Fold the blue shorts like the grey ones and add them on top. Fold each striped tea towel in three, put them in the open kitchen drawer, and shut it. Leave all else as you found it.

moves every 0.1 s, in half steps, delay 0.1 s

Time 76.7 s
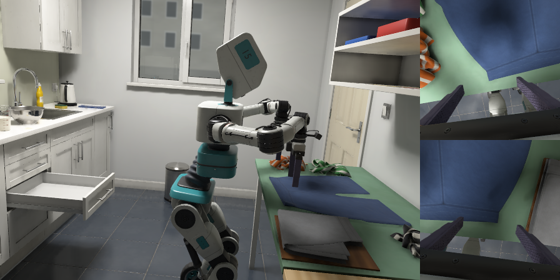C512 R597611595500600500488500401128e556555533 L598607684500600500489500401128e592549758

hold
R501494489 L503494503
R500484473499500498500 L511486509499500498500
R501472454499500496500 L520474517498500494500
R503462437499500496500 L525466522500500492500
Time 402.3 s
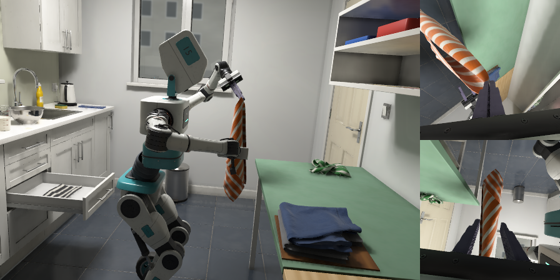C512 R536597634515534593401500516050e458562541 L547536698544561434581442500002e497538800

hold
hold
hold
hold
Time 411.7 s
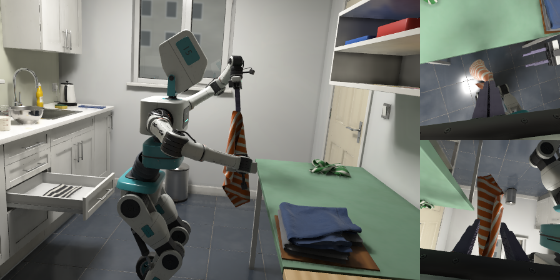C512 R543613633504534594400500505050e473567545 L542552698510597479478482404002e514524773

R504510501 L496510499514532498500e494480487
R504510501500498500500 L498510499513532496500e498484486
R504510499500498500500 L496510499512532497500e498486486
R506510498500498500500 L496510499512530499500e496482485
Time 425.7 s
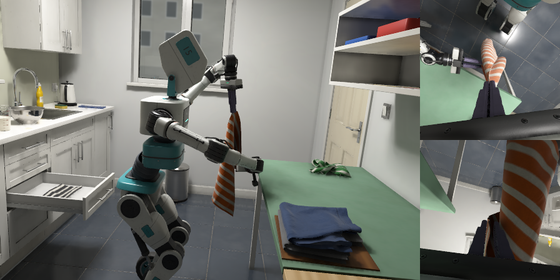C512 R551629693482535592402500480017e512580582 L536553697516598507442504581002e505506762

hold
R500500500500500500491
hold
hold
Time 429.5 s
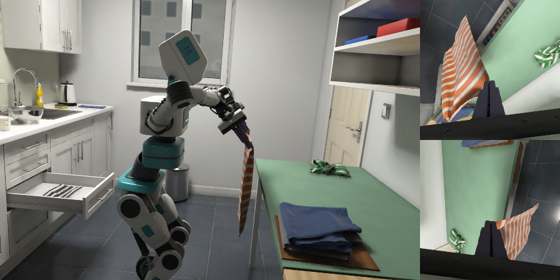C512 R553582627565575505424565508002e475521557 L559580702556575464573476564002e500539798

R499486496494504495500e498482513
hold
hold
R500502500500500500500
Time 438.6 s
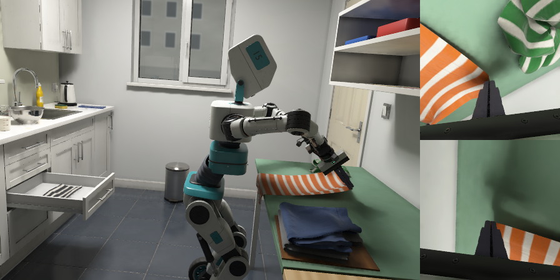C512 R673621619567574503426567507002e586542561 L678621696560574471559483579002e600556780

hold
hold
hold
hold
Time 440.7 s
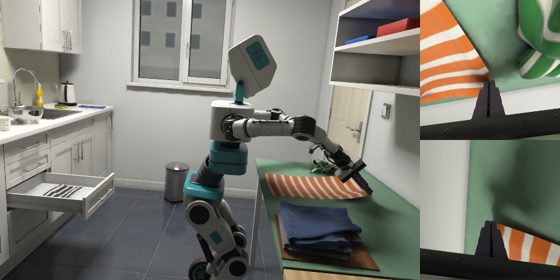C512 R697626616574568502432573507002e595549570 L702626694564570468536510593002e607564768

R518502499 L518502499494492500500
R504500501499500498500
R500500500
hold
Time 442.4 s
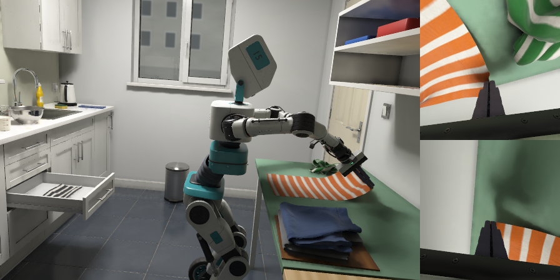C512 R693615616573568502432573507002e591543567 L698615695565569468546498589002e604558773

R453472503501500502500 L449474504513518494500
R451476504 L449476504513518494500e477474529
R451478504501500502500 L447478503515518494500e480476525
R449488504 L445488503515518494500
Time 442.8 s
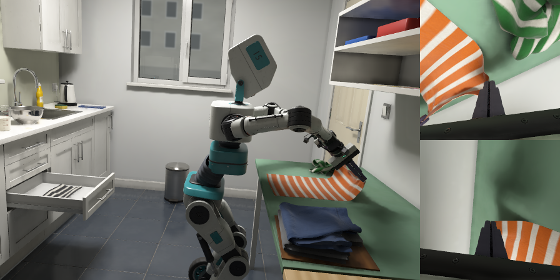C512 R682610617573569502431572507002e585538562 L686609696564569466557487581002e599553780

R447500505 L445500503515518494500
R447508503 L445510505514520492500
R447510503 L443510504514520492500
R445512505 L443512504515518494500
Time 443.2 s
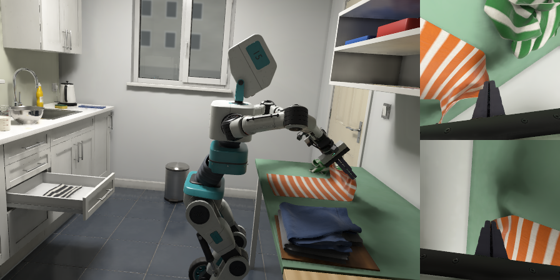C512 R671610617572569502431572507002e581539557 L674610697563569465567475570002e594553786

R447512505 L443512504515518494500
R449514502e483502486 L445514505514518492500
R449518504e487502489 L447518505514520492500
R451526504 L449526504514520492500
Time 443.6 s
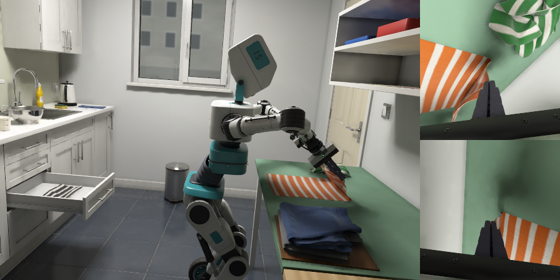C512 R659612618572569502431572507002e578540554 L662612698563569464573463557002e589554791

R455532503 L451530502516518489500
R455534503 L452534501516518489500
R455534503 L453534503516520489500
R457536504 L454536505514520492500
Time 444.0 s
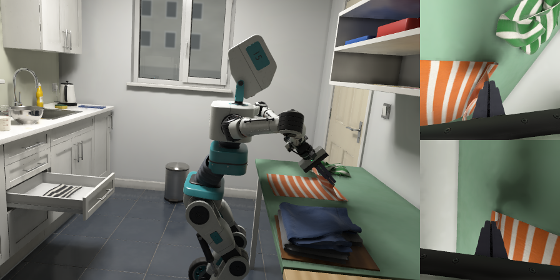C512 R649619619572569502431572507002e577544552 L651619698563568463577451541002e586558794

R461538503e499542488 L457538504514520490500
R463540500 L459542501516520489500
R465540500 L461540503516518489500
R470534503 L470534503512516490500
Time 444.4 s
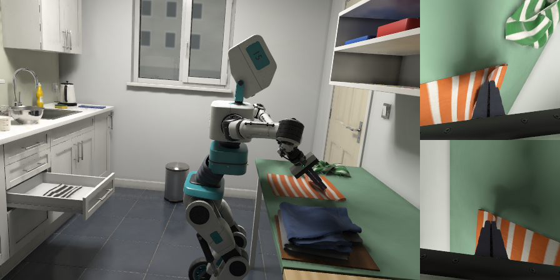C512 R640627619572569502431572507002e577552550 L642627699563567461578441523002e583562796

R478526502 L478526502508512493500
R488514501 L488516501505506496500
hold
hold
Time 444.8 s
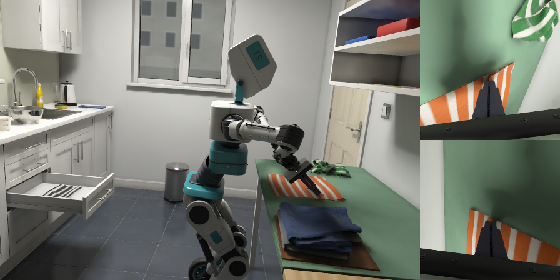C512 R636632620572569502431572507002e577555550 L638632699563567460576437515002e582564796

hold
R502500499500500500510 L500500500500500500510
R502500499500500500509 L500500500500500500509
hold
hold
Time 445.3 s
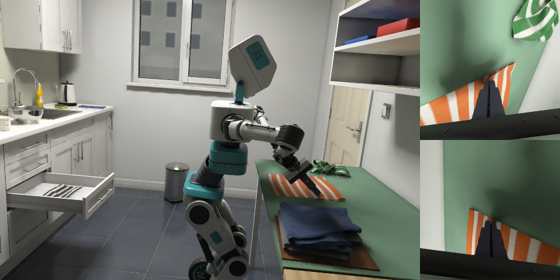C512 R636632620572569502431572507008e577555550 L638632699563567460576437515012e582564796

R500500500500500500511 L500500500500500500511
hold
hold
hold
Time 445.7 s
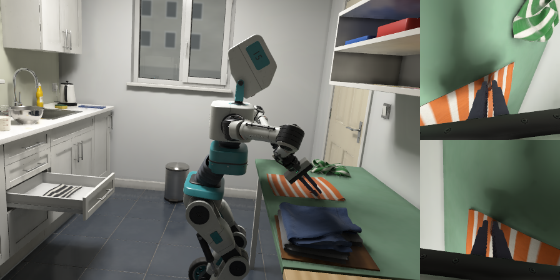C512 R637632620572569502431572507022e577555550 L638632699563567460576437515023e582564796

hold
hold
R490490501500500508500 L491490505502498506500
R479478500499500517500 L484480511501494512500
R473466500498500521500 L483470513501490516500
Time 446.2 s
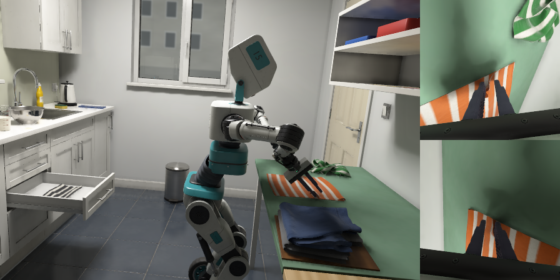C512 R635630620569572502428569507022e576552550 L636631700561569461578439515023e582561797

R473464500498500523503 L485466513500484521503e501460498
R484468503500500521500e490458503 L491466505496478522500e514462492
R495476504500500515506e497466505 L499470498492474521505e518470484
R501478504501500510500e497474505 L508474498490470522500
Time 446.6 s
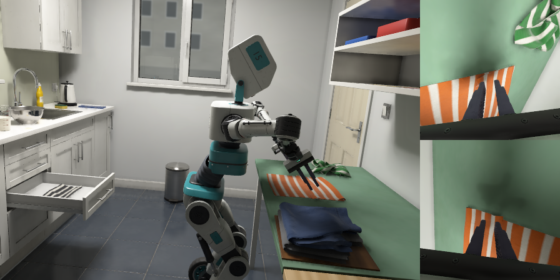C512 R631623620557582501418557507022e574543550 L634624702555577467583452528025e583554795

R503478503501500510500 L508474498492470521503
R503476503499500511500 L510472497491470519500
R506478505498500509504 L509474495490470517500
R509484504500500506500 L513482494490470515500
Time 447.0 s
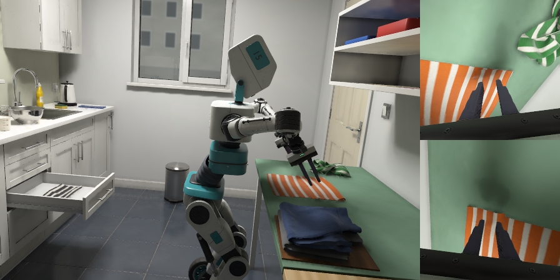C512 R631618621551586501414551506032e574539552 L636618701550583473581468550031e588549791

R515488502500500506500 L519486494489468513503
R520490503500500506500 L519490494489468513500
R518490503500500506503 L519490493489468512500
R518490503499500504500 L519490494489468512500
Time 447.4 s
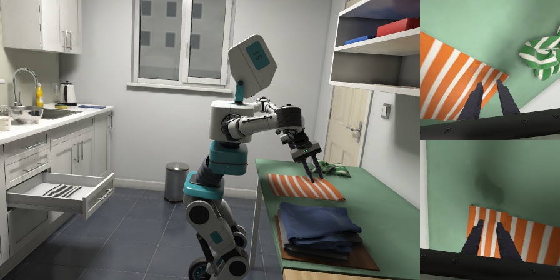C512 R634616621547589501412546506035e576537553 L639615700546586478569481570034e592548787

R518490503499500504500 L521488494489468512503
R518490503500500506500 L521488494489466512500
R518490503500500506503 L519488493489466512500
R518490503499500504500 L519490493489468512500
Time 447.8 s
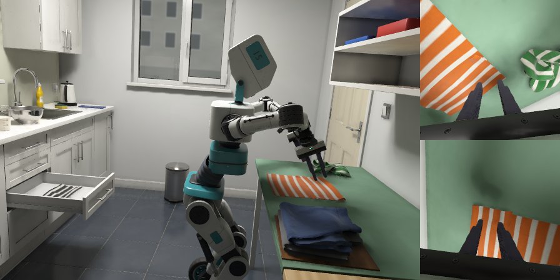C512 R638613622542591501410542506038e578536556 L644612698543588482550493586037e596546783

R518490503497500505500 L519490493489468512503
R518488503498500507500 L519490493489468512500e513488480
R520490503500500506503 L519490493489468512500
R520494503500500506500 L521492492491466511500
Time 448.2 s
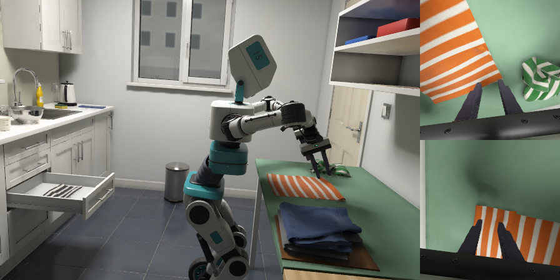C512 R642611623538592500408538506041e581535559 L648610697539591484528505596040e599545778

R520498503500500506500 L521498494493466510500
R522500504500500506500 L521502494495466512500
R522500504500500508500e516494518 L521500494495466510503
R522500504500500508500 L521500492495466510500
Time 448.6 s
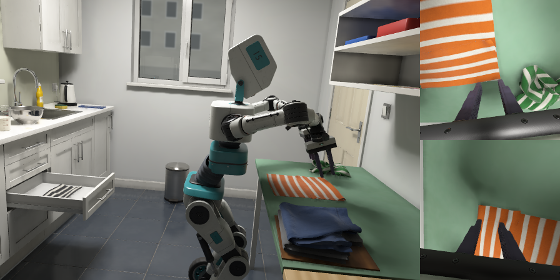C512 R647611624533594499406533506041e584534563 L652610695535593489501511599040e603544772

R524500504500502506500 L521500492493466510500
R521500502500502506500 L521502492493466510500
R521498502500500508503 L521502494495466510500
R521500502500500508500 L521502492495466510500
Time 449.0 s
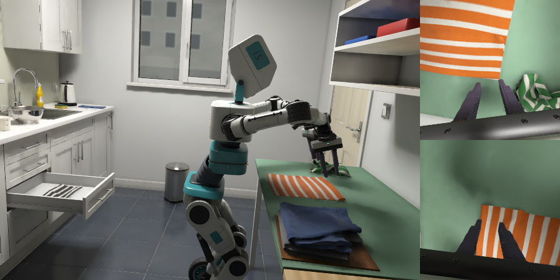C512 R652610624528596499404528506041e588534567 L657610694529595493474515595043e606544766

R522502504500500506500 L521500492495466510500
R524500504500500506500 L521500492495466510500
R522500504500500508500 L521500492495466510500e510494470
R520502503500500506500 L519504493494464508500
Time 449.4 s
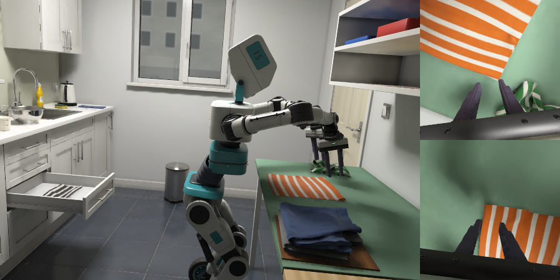C512 R656610625522598499403522506044e592536571 L661610692523597496449516585043e609544759

R518504503500500506500 L519506493494464508500
R518506503500500506500 L515508494496464507500
R518510503 L513508494497466505500
R515510502501498504500 L513510494497466505500
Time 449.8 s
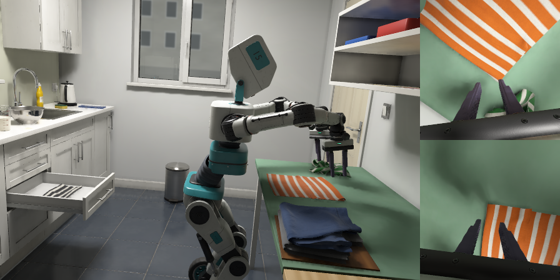C512 R660612626516599499402516506044e595537576 L665611691518598498427515567043e611545754

R515508502501498504500 L513510494495464506500
R515510502500500506500 L513510494495464506500
R516510504 L513510494497464505500
R516508504499500504500 L513510494498464507500e505502474
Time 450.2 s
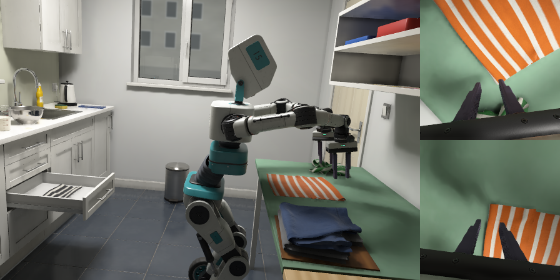C512 R664614626513599500401513506044e598540579 L668613689514599499412513545043e613547749

R515510502499500504500 L513510494496464507500e507504473
R515510502502500506500 L515510494495464506500e505504476
R515508502501500504500 L513512494497466505500
R513508502499500504500 L508508493497472505500
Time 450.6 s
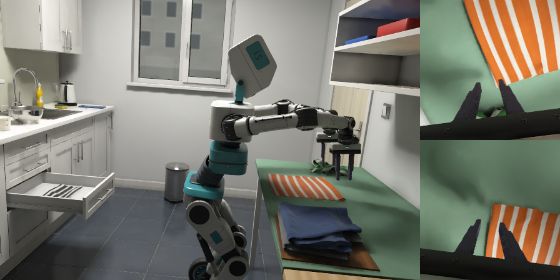C512 R667616627509600500401509506044e601542584 L671616688509600500402509519043e614548743

R509506504 L507504496499478502500
hold
R502500499 L502502499500496500500
hold
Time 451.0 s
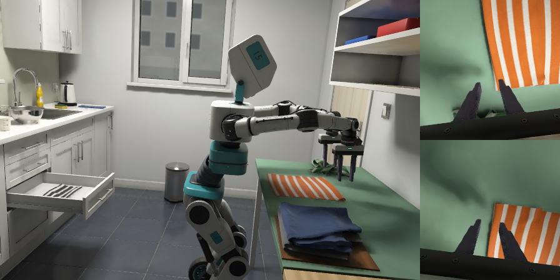C512 R669617627507600499400507506044e602543586 L672617687507600500400507505043e614549741

hold
R496510499501500504500 L496510501501502502500
R491522498502500506500 L492522502500502506500
R487536499500500508500 L488536501501500510500
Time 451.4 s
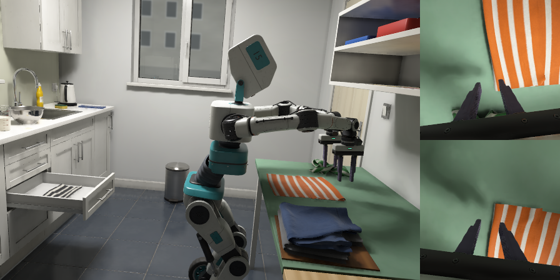C512 R668618627505600500400505506044e602544586 L671618687506600500400506506043e615550741

R485542500499500511500 L485542500501500510500
R485546500501500512500 L484546501501500510500
R485546500501500512500 L484546501501500510500
R487548499500500508500 L487546499500500508500
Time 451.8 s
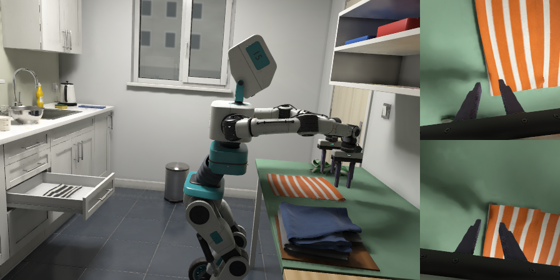C512 R665627627497600500400497506044e604550588 L668628688498600500400498505043e615556739

R492546500499500504500 L494546500500500506500
R498538499 L498538501
R500528500 L498528501e501508498
R500514500 L501514502
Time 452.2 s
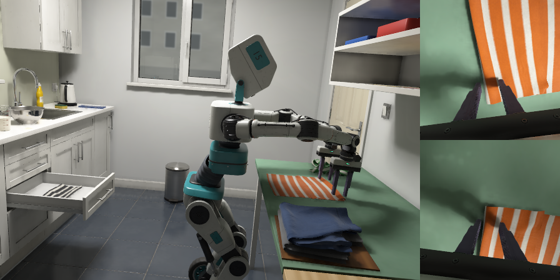C512 R664637627494600500400494506044e605554589 L667637687494600500400494505043e616560738

R500504500 L500504500
hold
hold
L500500500
R500500500500500500494 L500500500500500500496
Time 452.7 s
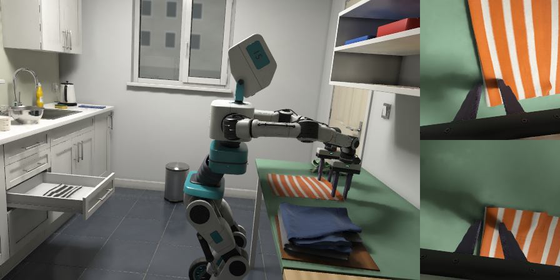C512 R664638627494600500400494506044e605554589 L667638688494600500400494505043e616560738

R498500501501500502500 L498500501
R498500501501500502488 L496500501501500502490
R496500501 L496500501
R496500499501500502493 L496500499501500502492
R496500499 L496500499
